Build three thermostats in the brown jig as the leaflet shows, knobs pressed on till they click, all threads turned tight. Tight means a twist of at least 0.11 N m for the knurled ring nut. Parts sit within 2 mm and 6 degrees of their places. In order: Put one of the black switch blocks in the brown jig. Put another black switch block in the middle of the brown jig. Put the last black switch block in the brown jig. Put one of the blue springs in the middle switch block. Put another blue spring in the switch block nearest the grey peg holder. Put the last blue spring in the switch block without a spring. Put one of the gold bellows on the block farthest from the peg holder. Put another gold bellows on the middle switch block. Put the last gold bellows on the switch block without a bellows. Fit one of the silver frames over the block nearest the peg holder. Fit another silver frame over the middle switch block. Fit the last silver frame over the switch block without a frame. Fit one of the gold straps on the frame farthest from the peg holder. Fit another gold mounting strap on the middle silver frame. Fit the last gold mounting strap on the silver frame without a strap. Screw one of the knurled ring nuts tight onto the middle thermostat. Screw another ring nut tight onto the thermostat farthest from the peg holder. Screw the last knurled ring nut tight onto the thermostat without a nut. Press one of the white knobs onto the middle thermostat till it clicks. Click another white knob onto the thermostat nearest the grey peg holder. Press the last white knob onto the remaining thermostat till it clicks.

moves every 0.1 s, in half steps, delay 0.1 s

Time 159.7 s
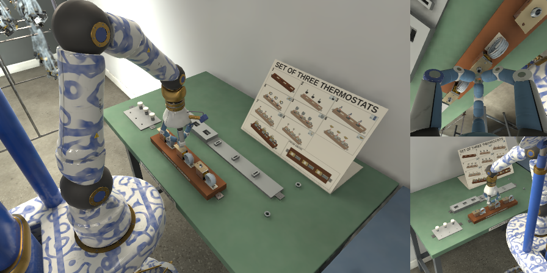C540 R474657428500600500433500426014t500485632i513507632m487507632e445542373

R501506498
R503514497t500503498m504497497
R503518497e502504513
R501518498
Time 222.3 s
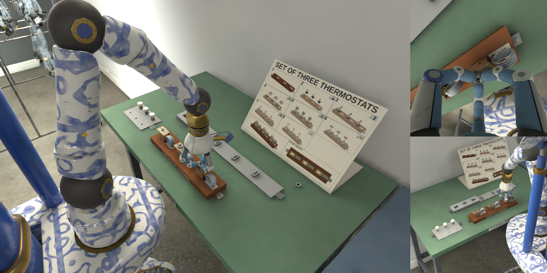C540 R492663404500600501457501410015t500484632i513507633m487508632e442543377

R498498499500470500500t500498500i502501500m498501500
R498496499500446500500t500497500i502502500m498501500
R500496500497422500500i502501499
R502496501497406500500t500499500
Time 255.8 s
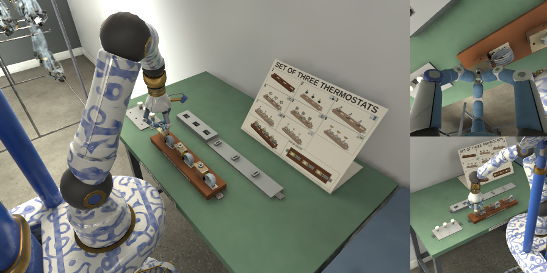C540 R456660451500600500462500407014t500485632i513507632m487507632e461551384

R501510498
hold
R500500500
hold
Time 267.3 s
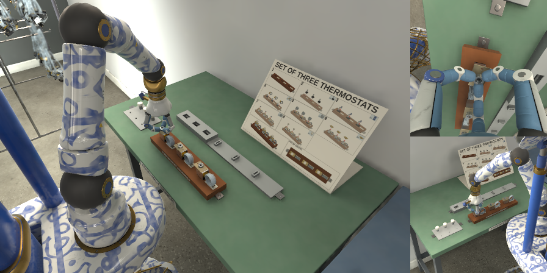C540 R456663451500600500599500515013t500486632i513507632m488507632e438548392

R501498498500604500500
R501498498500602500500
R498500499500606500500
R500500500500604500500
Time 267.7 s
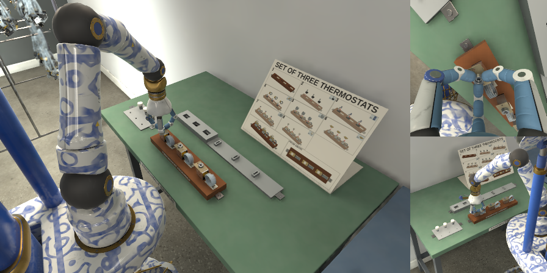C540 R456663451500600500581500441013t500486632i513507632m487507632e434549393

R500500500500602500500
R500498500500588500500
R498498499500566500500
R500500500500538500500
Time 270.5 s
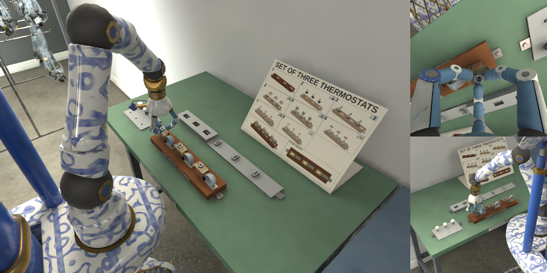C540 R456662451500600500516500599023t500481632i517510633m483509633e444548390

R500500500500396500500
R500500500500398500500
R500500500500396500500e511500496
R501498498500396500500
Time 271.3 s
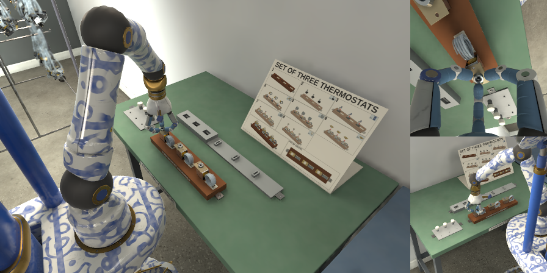C540 R456662451500600500401500515023t500481632i517510633m483509633e451549388

R500500500500396500500
R501500498500396500500
R500502500502396501500
R500502500503398500500
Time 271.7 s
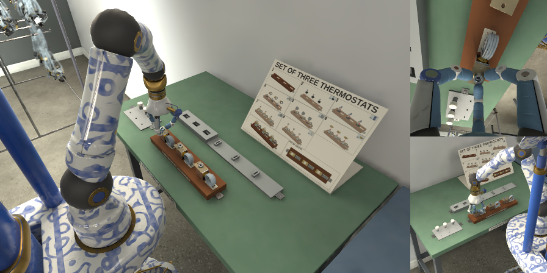C540 R456662451500600500419500441023t500481632i517510633m483509633e457551387

R500502500501412498500
R500502500500434500500
R500502500500464500500e506502500
hold
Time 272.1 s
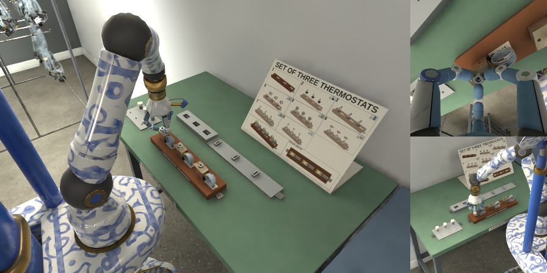C540 R456663451500600500457500409023t500481632i517510633m483509633e460552386

R500500500500498500500
hold
hold
R498498499500504500500t500503500i498498500m503499500
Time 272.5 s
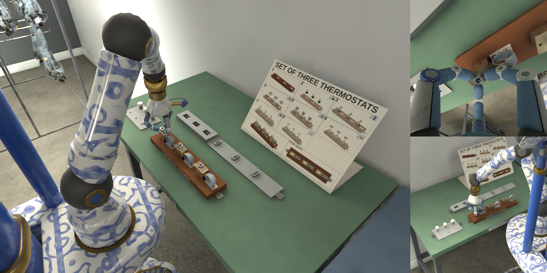C540 R456663451500600500458500409023t500481632i517510633m483509633e460552386

Rt500505500i496497500m505498500
R500500500500506500500t500505500i496498500m505498500
R502500501500510500500t500504500i495498500m505497500
R500500500500530500500t500500499i499500499m501499499
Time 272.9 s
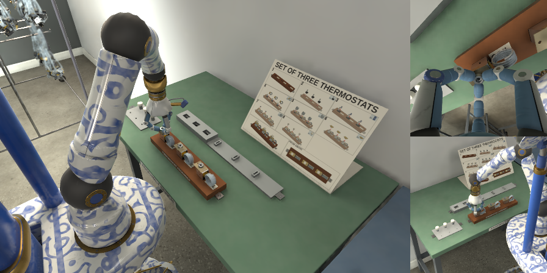C540 R456663451500600500454500411015t500485633i513508633m487508634e460552386

R501500498500554500500t500501498i496498497m504497497
R501500498500578500500t500504497i493496495m506496495
R500500500500594500500t500505497i493496495m507495495
R500500500499604502500
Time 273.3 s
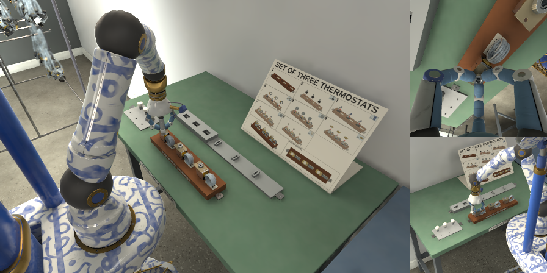C540 R457663451500600500414501448013t500485632i513506632m488507632e456550387

R500500500499604502500
R498498499497604500500
R498498499497606500500
R500500500500604500500
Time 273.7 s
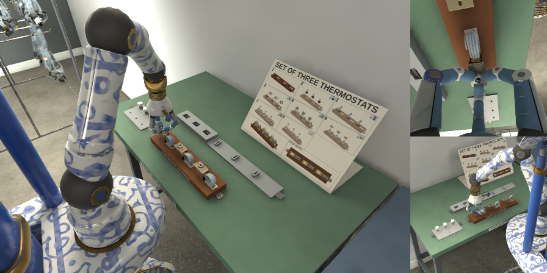C540 R456663451500600499403500524013t500485632i513506632m488507632e451549388

R500500500500604500500
R500500500500604500500
R500500500500606500500
R500500500499604502500
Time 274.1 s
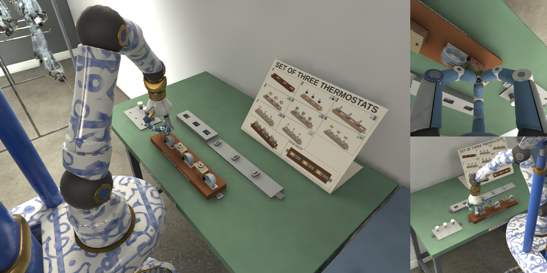C540 R456663451500600500448500586013t500485632i513506632m488507632e447549389

R500498500499604502500
R500500500497604500500
R500500500498604499500
R500500500500604500500
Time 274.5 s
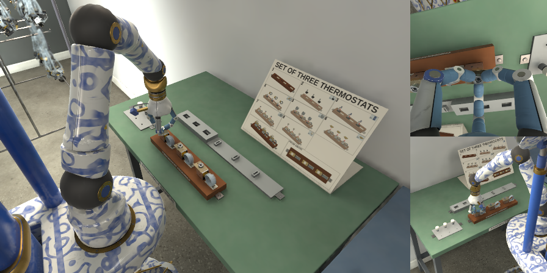C540 R456663451500600499524501597013t500485632i513506632m488507632e443549391

R501498498500604500500
R501498498500604500500
R500500500500604500500
R500500500500604500500
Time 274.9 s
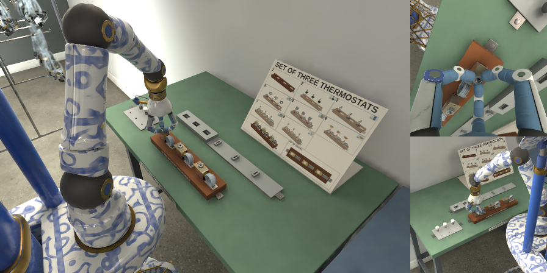C540 R456663451500600500586500552013t500485632i513506632m488507632e439549392

R500498500500604500500
R500498500500604500500
R498498499500604500500
R500500500500604500500
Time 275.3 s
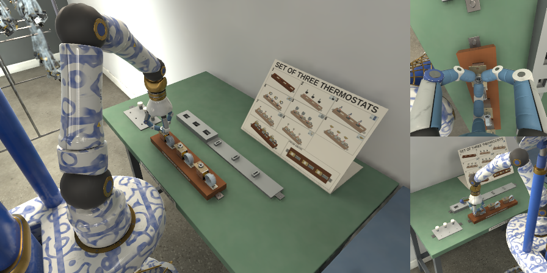C540 R456663451499600500597501476013t500485632i513506632m488507632e435549393

R500500500500604500500
R500498500500606500500
R498498499500600500500
R500500500500586500500
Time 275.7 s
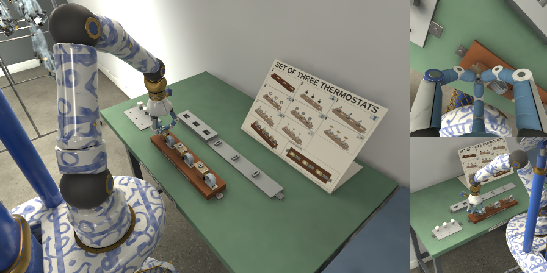C540 R456663451499600500553501415013t500485632i513506632m488507632e432549394

R500500500498568499500
R500500500498538499500
hold
hold
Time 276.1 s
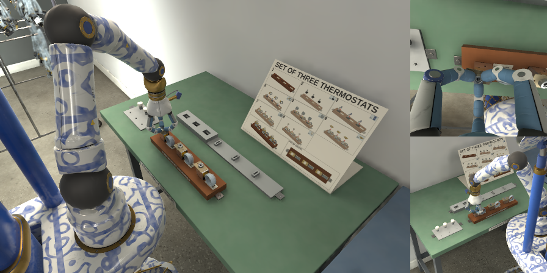C540 R456663451500600500523500403013t500485632i513506632m488507632e430549395

Rt500503498i495498498m504496497
R500498500500496500500t500501499i498499499m501499499
R501498498500494500500t500499500i501500500m500501500
R500498500500490500500t500499500i501501500m499501500
R500498500500470500500t500498500i502501500m499501500
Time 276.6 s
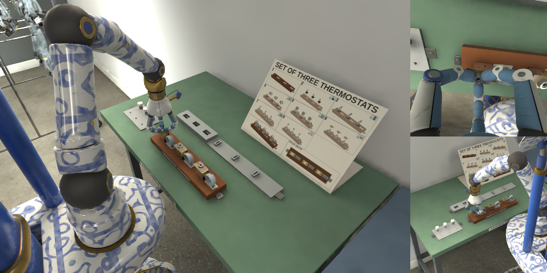C540 R456663451500600500526500404015t500484632i514507633m487508633e430549394

R500498500500446500500t500498499i502501499m498501499
R501498498500422500500t500498500
R500498500500404500500i502501500m497501500e511496494
R500498500500398500500
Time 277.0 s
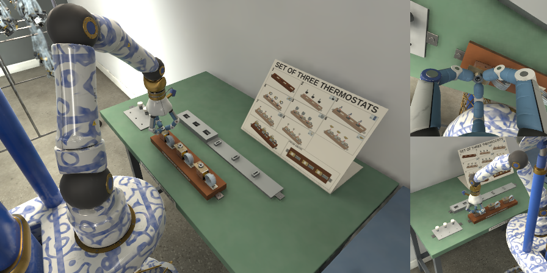C540 R456662451500600500567500426020t500481632i516508632m485509632e432549393

R500498500500396500500i501501500
R500498500502396501500
R500498500500396500500i500501500
R500500500500396500500
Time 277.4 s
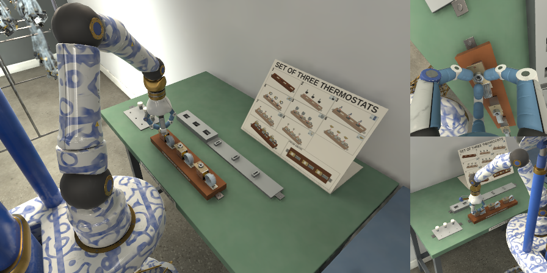C540 R456662451500600500600500494022t500481632i517509632m483509632e436548392

R500500500500396500500
R501500498500396500500
R500500500500396500500
R500500500500396500500
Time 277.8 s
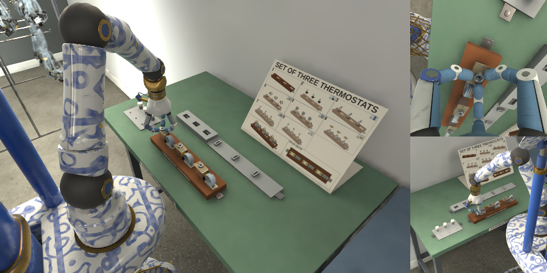C540 R456662451500600500575500566022t500481632i517509632m483509632e440548391

R500500500500394500500
R500500500500396500500
R500500500500396500500
R500500500500398500500e511502496
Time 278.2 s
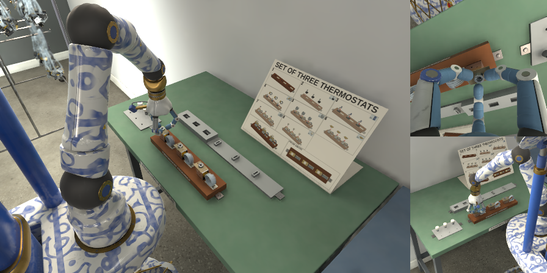C540 R456662451500600500505500600022t500481632i517509632m483509632e444548390

R500498500500396500500
R500498500500396500500
R501500498500396500500
R498500499500396500500
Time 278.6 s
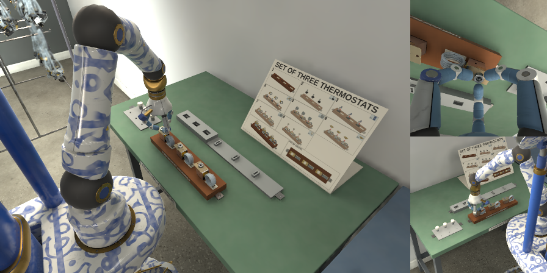C540 R456662451500600500433500575022t500481632i517509632m483509632e448549389

R498500499500396500500
R500500500500394500500
R502500501503396500500
R500500500503398500500
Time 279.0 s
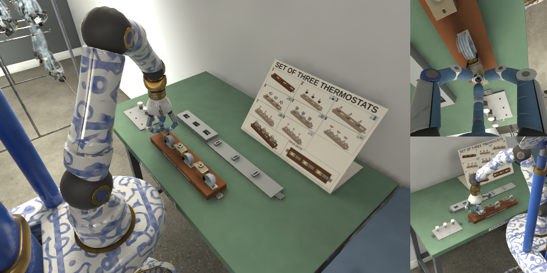C540 R456662451500600499400500506022t500481632i517509632m483509632e452550388

R498500499501396498500
R500502500500394500500e518504497
R500502500500398500500
R500502500502414501500
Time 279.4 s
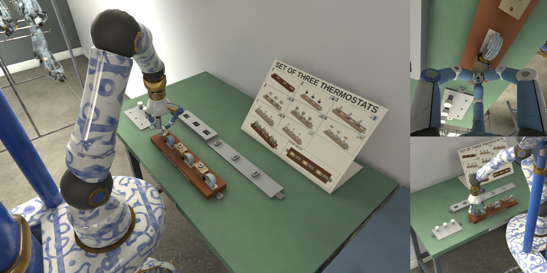C540 R456663451500600500426500433022t500481632i517509632m483509632e457551387

R501502498502434501500
R501502498500462500500
R500500500
hold
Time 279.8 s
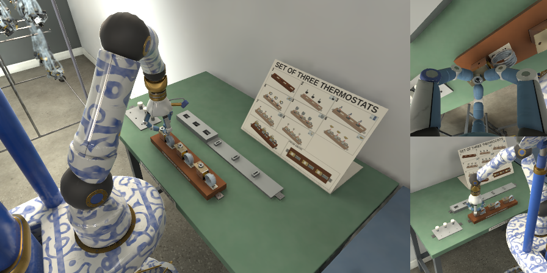C540 R457663451500600500459500409022t500481632i517509632m483509632e460552386

hold
R500500500500502500500t500503500i498499500m502499500
R498500499500504500500t500505500i496498500m504498500
R500498500500506500500m504498500
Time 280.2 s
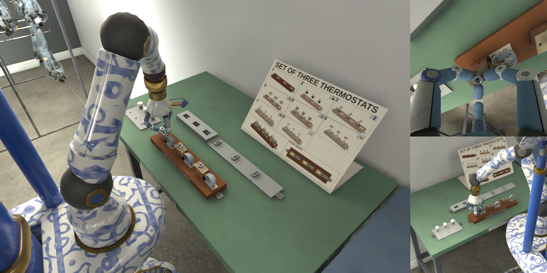C540 R456663451500600500457500410018t500484632i515508632m485508633e459552386

R500498500500512500500t500504500i496498500m504498500
R500500500500530500500t500499500i499500500m501500499
R500500500500554500500t500501498i497499498m503498497
R498500499500578500500t500503497i495497496m506496495
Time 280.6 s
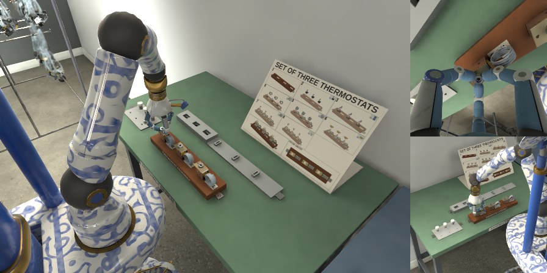C540 R457663451500600500438500422015t500484632i513508632m487508632e458551387

R498500499500596500500t500505497i494496496m506495496
R500500500500604500500i494497496m505496497
R500500500499604502500
R500500500497604500500
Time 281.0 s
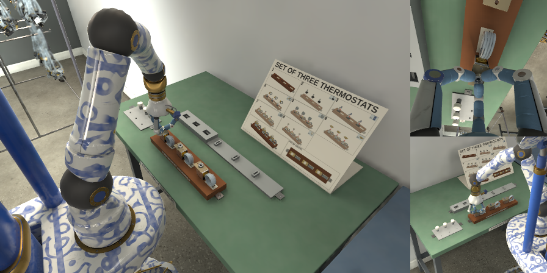C540 R456663451500600500401500485013t500485632i513507631m488507631e453550388

R500498500497604500500
R500498500500604500500
R500500500500604500500
R500500500499606502500
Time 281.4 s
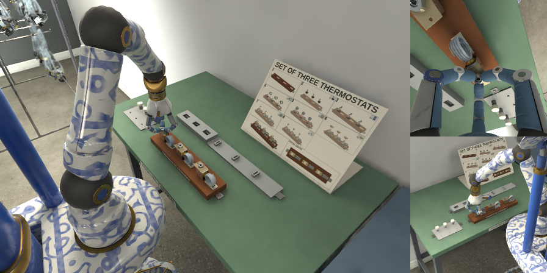C540 R456663451500600500419500559013t500485632i513507631m488507632e448549389

R500500500499604502500
R500500500498602499500
R500498500498604499500
R500498500500604500500
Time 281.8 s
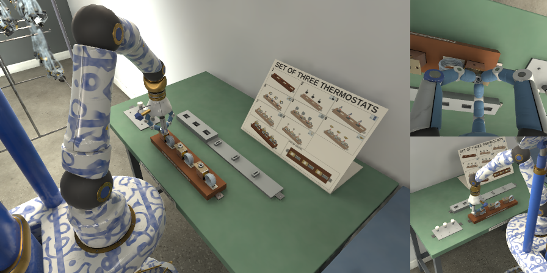C540 R456663451500600499486501599013t500485632i513507631m488507632e444549390

R500500500500602500500
R500500500500602500500
R500500500500604500500
R501498498500606500500m504495497
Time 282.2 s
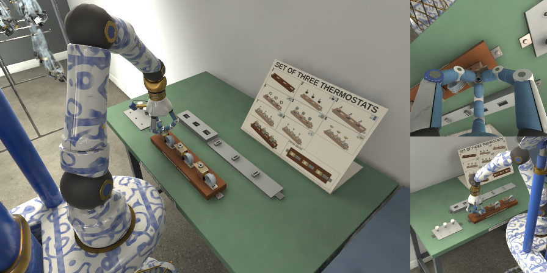C540 R456663451500600500559500581013t500485632i513507631m488507632e441549391

R501498498500606500500
R500498500500604500500
R498500499500604500500
R498500499500604500500
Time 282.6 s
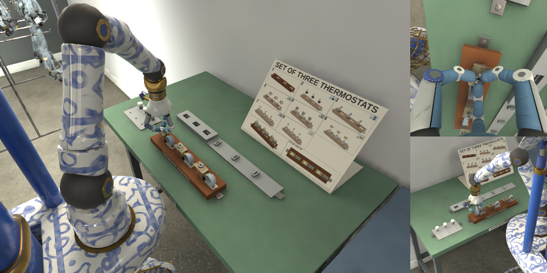C540 R456663451500600500599500515013t500485632i512507631m487507632e437549392

R500498500500604500500
R500498500500604500500
R500500500500606500500
R500500500500604500500
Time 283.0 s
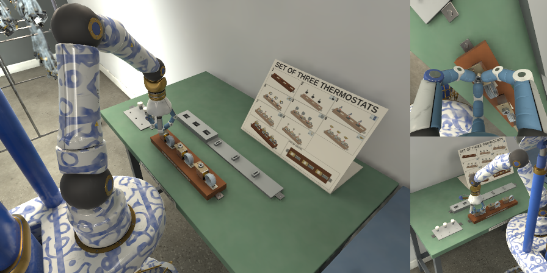C540 R456663451500600500581500441013t500485632i512507631m487506632e433549393

R500498500500602500500
R500498500500588500500
R500500500500568500500
R500500500501538498500
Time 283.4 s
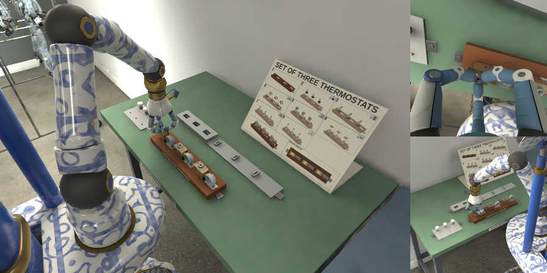C540 R456663451499600500528500404013t500485632i512507631m487506632e430549394

hold
hold
hold
R500500500500498500500t500502499i498498499m502498499
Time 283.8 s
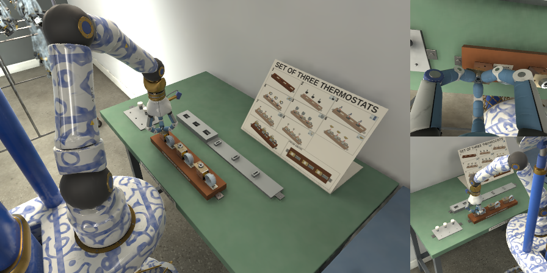C540 R456663451500600501523501403013t500485632i512507631m487506632e429549394

R500498500500496500500t500499500i499500500m501500500
R501498498500494500500i501501500m499500500
R501500498500490500500t500499500i501501500m499501500
R500498500500470500500t500498499i502501499m498501499
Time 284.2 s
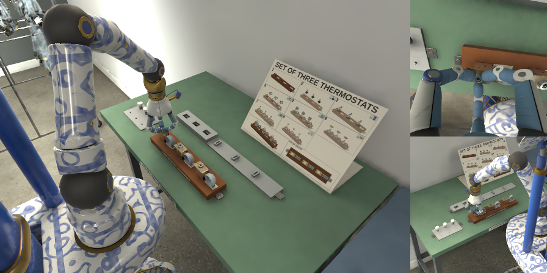C540 R456663451500600501528501404016t500484632i514508632m486507632e429549394

R500496500498446499500m498501499
R498496499498422499500t500498500i502501500e507498498
R500498500499404502500i502501501m498501501
R500500500499398502500m499501501
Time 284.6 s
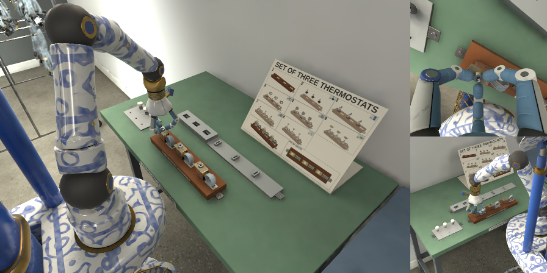C540 R456662451500600500574500433020t500481632i515508632m484508632e432549393

R501500498500398500500i501501501m499501501
R500498500500396500500
R500498500500396500500
R500500500502396501500
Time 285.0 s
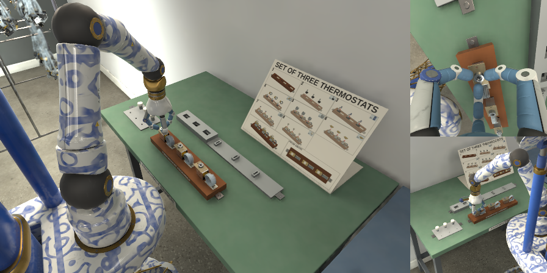C540 R456662451500600500600500504022t500481632i516509632m483509632e436548392

R500500500502396501500
R500500500500396500500
R500500500500396500500
R500500500500396500500
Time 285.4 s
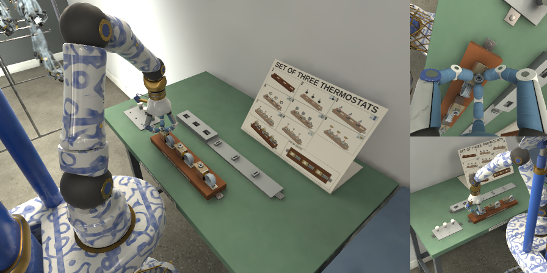C540 R456662451500600500567500574022t500481632i516509632m483509632e440548391

R500498500500396500500
R500498500500396500500
R500500500500396500500e511500496
R501500498500396500500
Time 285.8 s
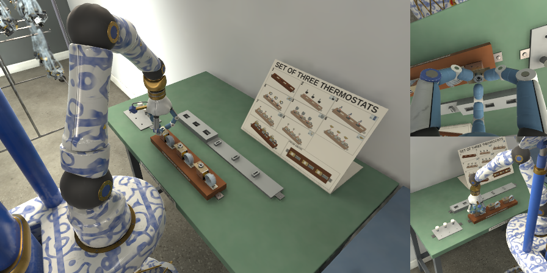C540 R456662451500600500495500600022t500481632i516509632m483509632e443548390

R500500500500398500500
R500500500500396500500
R500500500500396500500
R500500500502396501500
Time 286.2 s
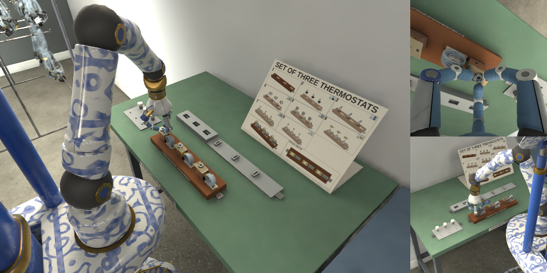C540 R456662451500600499427501568022t500481632i516509632m483509632e447549389

R500500500502394501500
R501500498501396498500
R498500499501398498500
R498500499500396500500
